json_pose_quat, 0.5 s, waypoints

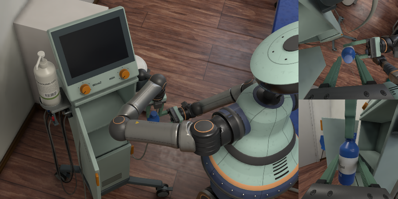R 411 184 848, 16 99 -3, 99 -16 -1, 53. L 409 181 926, 4 -1 -100, -28 -96 0, 44. Camera -436 805 2414, 49 -35 -80, -51 -86 5
{"right": {"position": [0.411, 0.184, 0.848], "rotation": [0.452, -0.549, -0.464, -0.528], "gripper": 0.053}, "left": {"position": [0.409, 0.181, 0.926], "rotation": [0.004, 0.990, -0.141, 0.018], "gripper": 0.044}}

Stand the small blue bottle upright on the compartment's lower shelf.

{"right": {"position": [0.410, 0.184, 0.850], "rotation": [0.453, -0.549, -0.464, -0.528], "gripper": 0.048}, "left": {"position": [0.410, 0.182, 0.922], "rotation": [0.028, 0.973, -0.140, 0.180]}}
